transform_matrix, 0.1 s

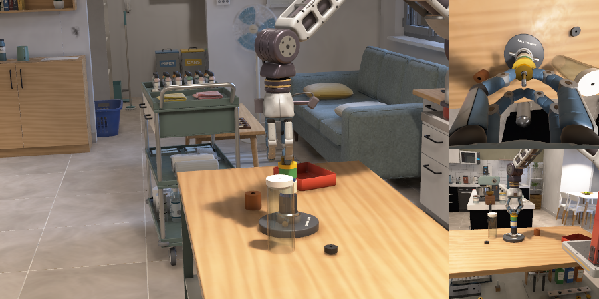R 812 306 175, 0 0 -100, 10 100 0, 22, tips 19 -19 146, 18 19 146, -18 5 141, -18 -6 141. Camera 1113 1885 572, -11 -97 -23, -99 12 -3
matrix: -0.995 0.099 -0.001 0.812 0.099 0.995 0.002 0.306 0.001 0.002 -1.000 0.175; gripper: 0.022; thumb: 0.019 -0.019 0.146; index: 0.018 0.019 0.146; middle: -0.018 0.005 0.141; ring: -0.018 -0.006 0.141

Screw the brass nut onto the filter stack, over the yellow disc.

matrix: -0.786 0.618 0.001 0.808 0.618 0.786 0.002 0.298 0.001 0.002 -1.000 0.176; gripper: 0.007; thumb: 0.019 -0.003 0.140; index: 0.018 -0.004 0.136; middle: -0.018 -0.003 0.137; ring: -0.018 0.002 0.137
